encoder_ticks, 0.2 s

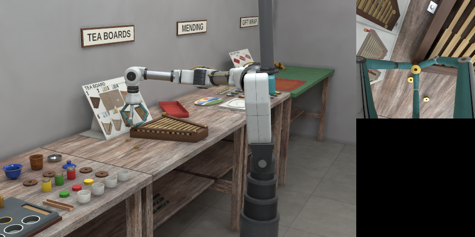R joints 81 46 -69 57 -104 94 31, 678 -373 36, -1 1 -100, -93 38 1, 19, tips 0 -16 166, 14 7 166, -14 9 166. Torso joints 287. Base. Camera -27 1683 687, 21 -94 -26, -97 -22 1
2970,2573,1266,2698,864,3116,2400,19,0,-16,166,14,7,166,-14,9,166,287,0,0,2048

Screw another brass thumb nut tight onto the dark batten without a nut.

2967,2575,1273,2703,862,3120,2539,5,0,-5,160,0,1,159,-2,0,159,287,0,0,2048
